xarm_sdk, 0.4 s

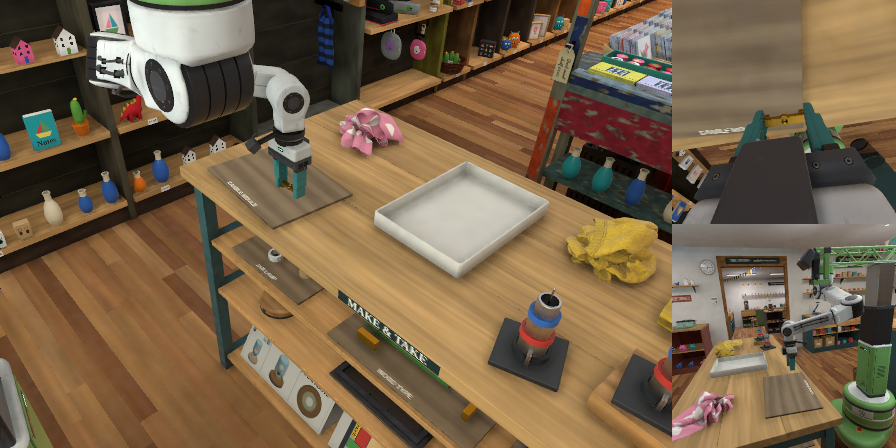R 616 261 74, 0 0 -100, 14 -99 0, 53. Base. Camera 86 -628 757, 48 63 -61, 82 -58 4
arm.set_servo_cartesian([616.3, 260.6, 74.0, 179.9, -0.2, 7.8])
arm.set_gripper_position(484)
base.move(0.0, 0.0, 0.0)

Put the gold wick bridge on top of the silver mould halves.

arm.set_servo_cartesian([635.9, 169.8, 112.3, 180.1, -0.3, 10.6])
arm.set_gripper_position(434)
